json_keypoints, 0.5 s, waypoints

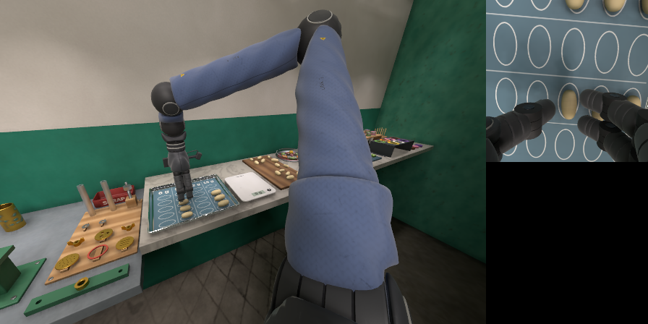R 598 -401 53, 0 0 -100, -88 47 -1, 24, tips 0 -24 177, 15 23 178, -15 23 178. Base. Head -56 22. Camera 106 -82 406, 51 -77 -38, -83 -56 0
{"arm": {"points": [597.0, -400.5, 172.5, 617.0, -411.0, 52.6, 578.1, -390.5, 52.4], "thumb": [0.0, -23.8, 177.0], "index": [15.2, 22.5, 178.2], "middle": [-15.2, 22.7, 178.1]}, "base": [0.0, 0.0, 0.000], "head": [-0.980, 0.388]}

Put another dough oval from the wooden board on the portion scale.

{"arm": {"points": [570.7, -587.2, 206.2, 593.1, -592.7, 86.2, 548.4, -581.8, 86.2], "thumb": [0.0, -24.8, 177.0], "index": [15.2, 23.7, 178.2], "middle": [-15.2, 23.9, 178.1]}}
